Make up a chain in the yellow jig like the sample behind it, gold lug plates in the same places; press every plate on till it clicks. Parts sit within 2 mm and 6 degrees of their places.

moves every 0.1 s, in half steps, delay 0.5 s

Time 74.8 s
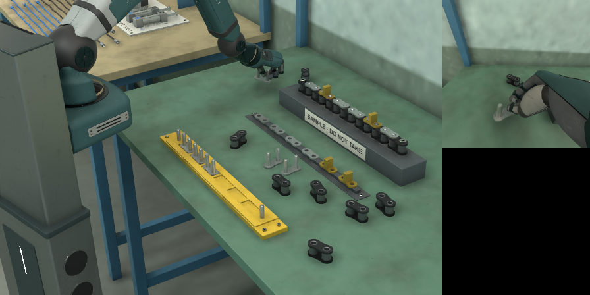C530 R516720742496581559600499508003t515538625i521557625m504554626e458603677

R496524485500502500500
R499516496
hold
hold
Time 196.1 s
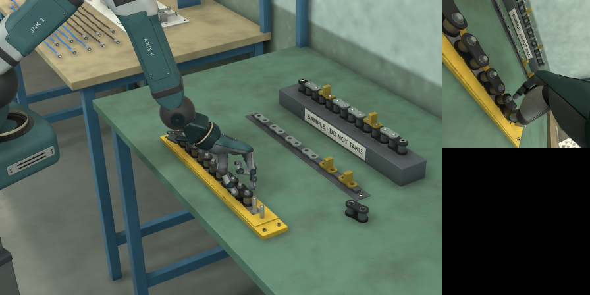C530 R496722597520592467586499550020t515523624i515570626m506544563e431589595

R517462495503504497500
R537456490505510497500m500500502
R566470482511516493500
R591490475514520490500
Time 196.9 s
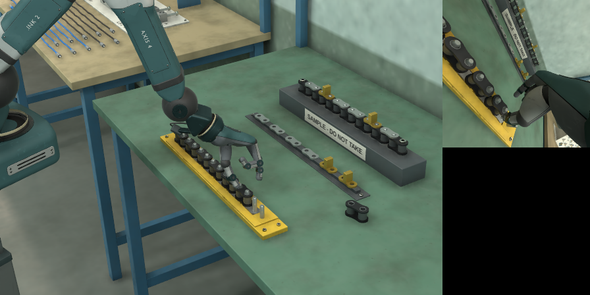C530 R500715596521593468588497548027t514518624i515575626m506544573e428586594

R610514470514518484500
R607514473514516484500
R595514476512512484500
R580514480508510485500
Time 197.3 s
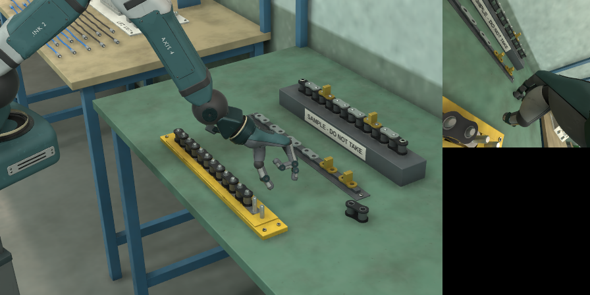C530 R521715592523594475593486534027t514518624i515576626m506544574e435594592

R556510485505506488500
R533508491502504493500
R514504496501502496500
hold
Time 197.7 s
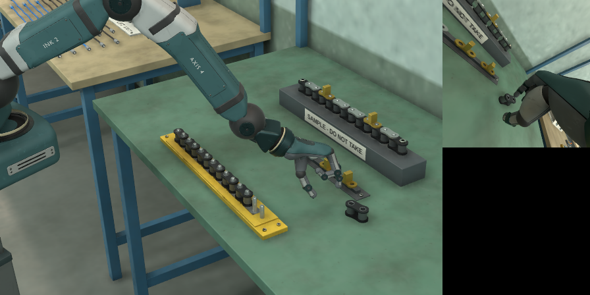C530 R544717586530594481595474519027t514518624i515576626m506544574e444607589

hold
R500508500
R500518500
R500528500
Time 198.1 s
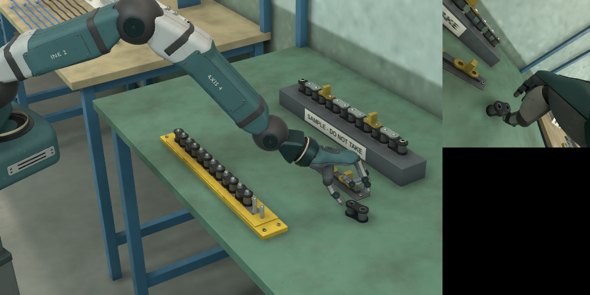C530 R557720583535592484593467513027t514518624i515576626m506544574e449618587

R500530500
R505520503
R508506508500498500500
R509500510
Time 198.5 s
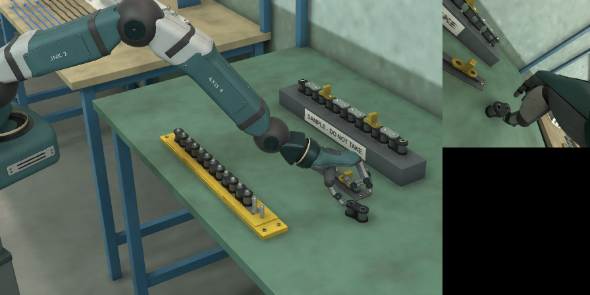C530 R557720583536592484593466513027t514518624i515576626m506544574e449618587

R507500511
R509500512500498500500t501500500
R509500512
Rt501501500
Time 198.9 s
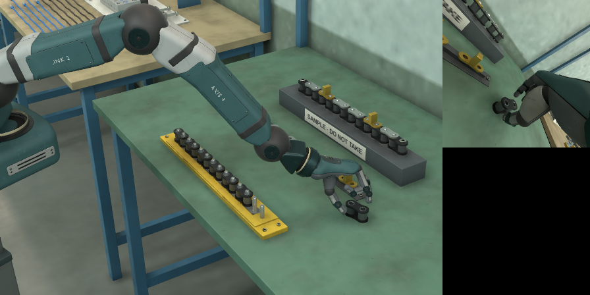C530 R557725583536592484593466513027t514518624i515576626m506544574e451622587

hold
R495498497
R493498496t500501500i500497500
R495500497497498503500t500505500i500493499m500500499
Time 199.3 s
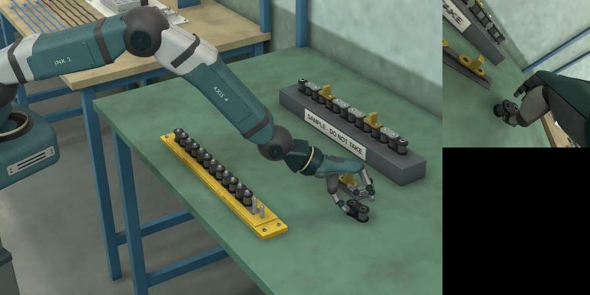C530 R559726585536592485593466514028t515517624i515576626m506544574e451624588

R499500498491494506500t500502500i500499500m499500500
R502500499487490512500i500501500m500500501
R502500501481486515500m500500501
R502500501478482516500
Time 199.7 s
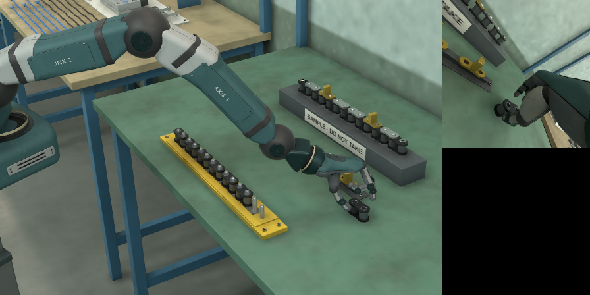C530 R559725585536592485593466514027t515518624i515575626m506544574e451623588

R502500499476480517500
R502500499476478517500
R502500501477478515500
R502500501480480512500
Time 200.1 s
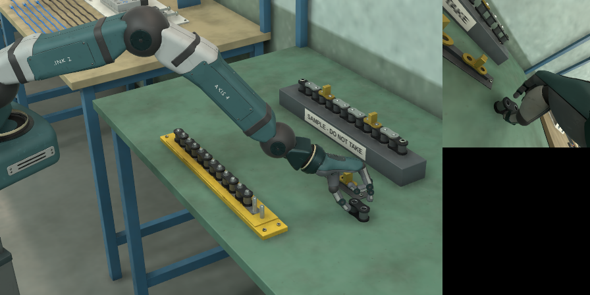C530 R559726585532593480594473521023t515520624i515573626m506543575e451624588

R500500500482482509500
R500500500487488506500
R500500500493492504500
hold
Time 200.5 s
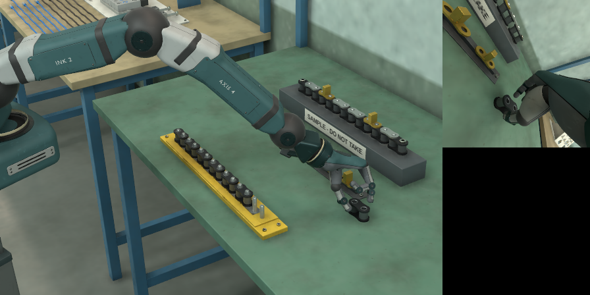C530 R559726584524591468592489539024t515520624i515574626m506543575e452625589

hold
R498502501t500505500i500494500
R496506501
Rt500505500i500494500
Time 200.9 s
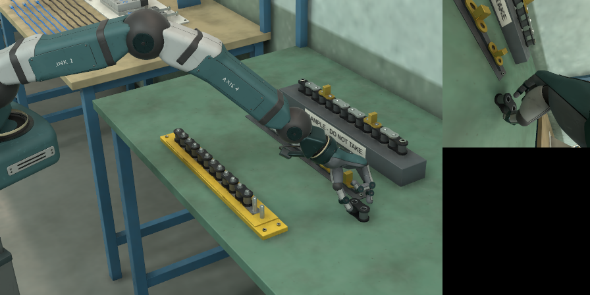C530 R559726584523589461587499549024t515520624i515574626m506543575e452626589

Rt500504500i500493500
Rt500504500i500494500
Rt500504500i500498499
Rt500501500i500496499
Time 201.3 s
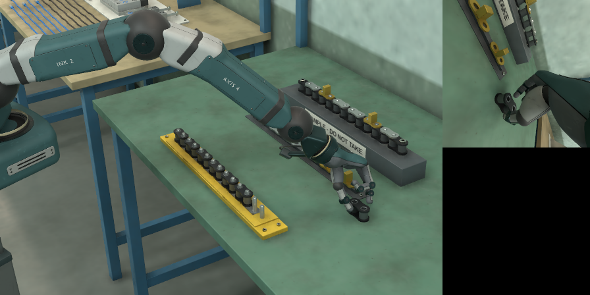C530 R559726584523589460587500550020t515522624i515571626m506543575e452626590

Rt500504499i501492498m500500498
R500496500t500507498i501489498m500500497
R500490500t500508498i501491498m500500497
R500478500t500509498m500500497
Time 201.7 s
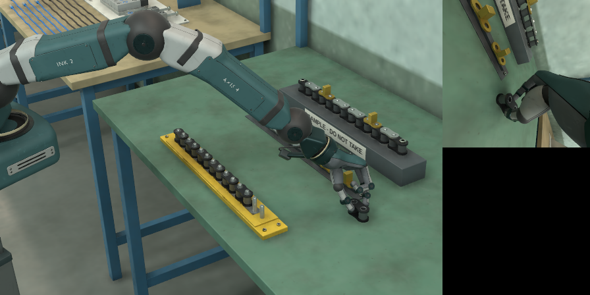C530 R559727584523589460587500550013t515527625i515565626m506543575e452626590

R500468500m500500497
R500474500m500500497
hold
Rm500500497
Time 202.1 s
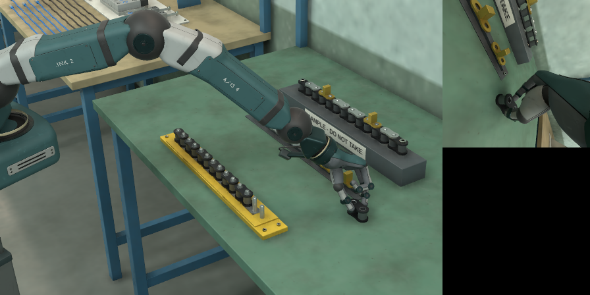C530 R559726584523589460587500550012t515526624i515563626m506544572e452625590

hold
R498498501
R490496501m500500497
R477492500
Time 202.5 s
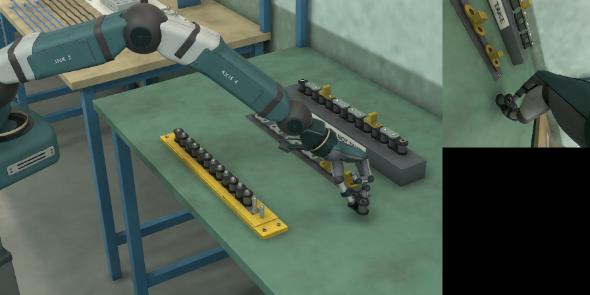C530 R559722584523589460587500550012t515526624i515563626m506544569e451622590

R456488499
R437482498m500501498
R417478498
R402472498501502502500
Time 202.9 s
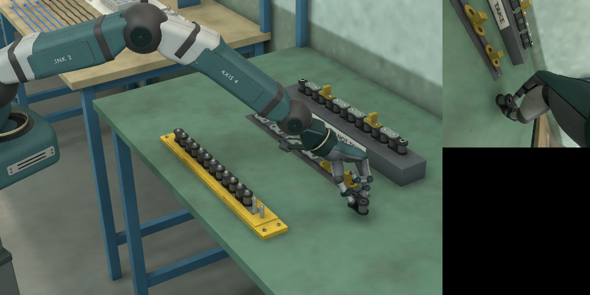C530 R559722584523589460587500550012t515526624i515563626m506544567e451622590

R392470498
R390470499501502502500
R390472499501502502500
R394474498
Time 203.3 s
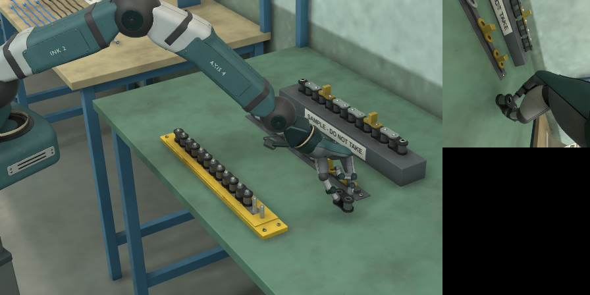C530 R546718584524589460587500550013t515526624i515563626m506545563e446610590

R399478496501502502500
R410482495
R431492498501502502500
R452502499
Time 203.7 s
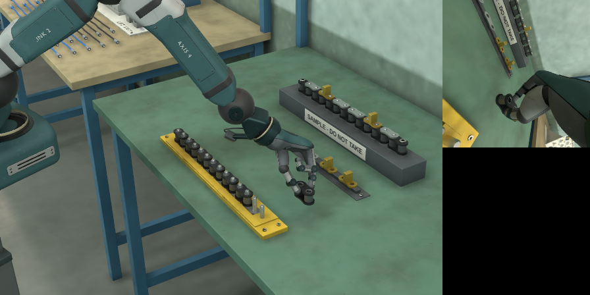C530 R527713585523589460587499549013t515526624i515563626m506545563e438597590

R477508498501502502500
R493510498
R499508498
R500506500
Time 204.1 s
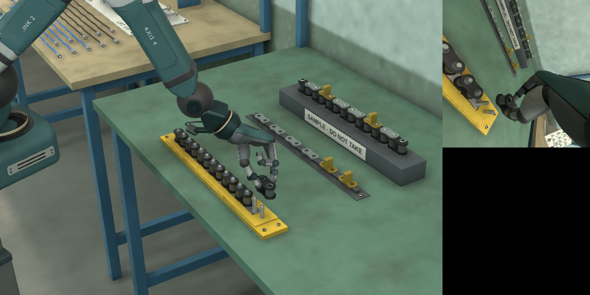C530 R507709584523589460587499549013t515526624i515563626m506545563e427585590

hold
R500502500
hold
hold
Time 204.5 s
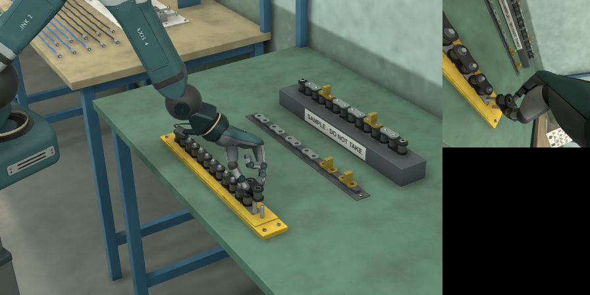C530 R502711584522589461588500548013t515526624i515563626m506545563e426584590

hold
R504504501499500498500
R510510499499500496500
R510514499
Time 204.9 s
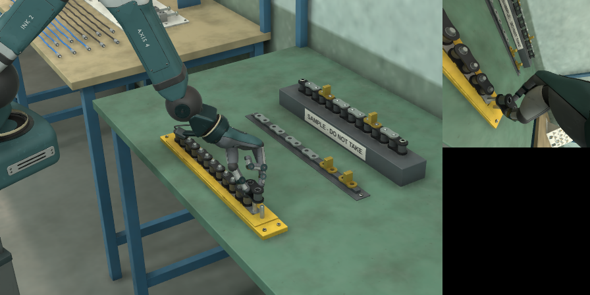C530 R502711584522589461588500548013t515526624i515563626m506545563e426584589

R508510498499500498500
R504508499
R502506499
R500504500
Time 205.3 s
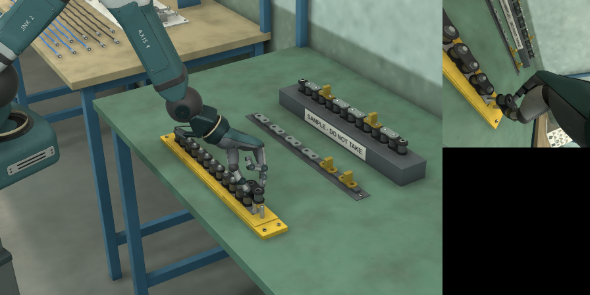C530 R503712584523589460588499548013t515526624i515563626m506545563e427585589

hold
hold
hold
R501506502
